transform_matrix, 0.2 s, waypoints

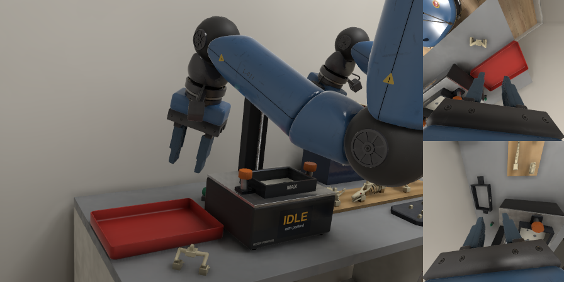R 538 -167 222, 40 9 -91, -92 3 -40, 40. L 472 235 198, 26 1 -97, 78 59 21, 40. Base. Camera -119 660 420, 75 -61 -24, -61 -79 7
right matrix: 0.014 -0.915 0.402 0.538 -0.996 0.025 0.091 -0.167 -0.094 -0.402 -0.911 0.222; gripper: 0.040
left matrix: -0.572 0.778 0.259 0.472 0.807 0.590 0.009 0.235 -0.145 0.214 -0.966 0.198; gripper: 0.040
base: 0.000 0.000 0.000

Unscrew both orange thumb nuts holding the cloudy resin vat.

right matrix: -0.369 -0.835 0.408 0.521 -0.892 0.442 0.097 -0.157 -0.262 -0.328 -0.908 0.215
left matrix: -0.296 0.907 0.298 0.471 0.950 0.313 -0.007 0.218 -0.100 0.281 -0.954 0.197
